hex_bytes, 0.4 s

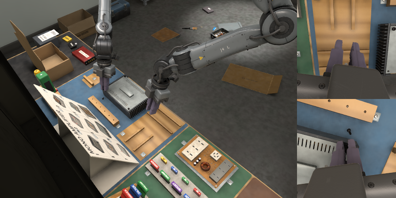R -269 802 800, -16 95 -26, -92 -5 39, 8. L -36 735 595, -29 94 -17, -51 0 86, 17. Base. Camera 868, -5 75 66, 100 7 0

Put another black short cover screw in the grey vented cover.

7E77D5802800800800F0C800800800800800800D29800800800
